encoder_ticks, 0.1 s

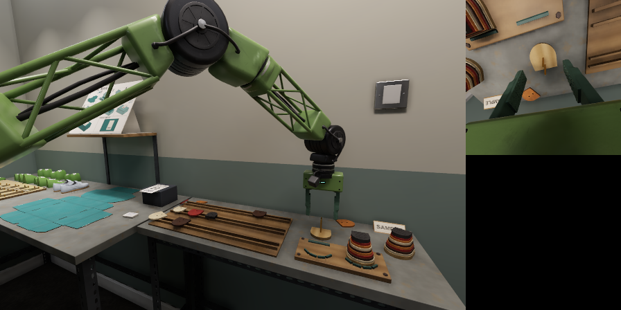R joints 7 55 69 0 56 144, 1051 -116 68, 0 0 -100, -49 87 0, 70. Torso joints 592. Base. Camera 461 -479 357, 56 81 -14, 82 -57 -2
2124,2674,2835,2047,2683,3690,70,592,0,0,2048

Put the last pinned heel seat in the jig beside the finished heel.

2125,2685,2844,2047,2663,3689,70,592,0,0,2048
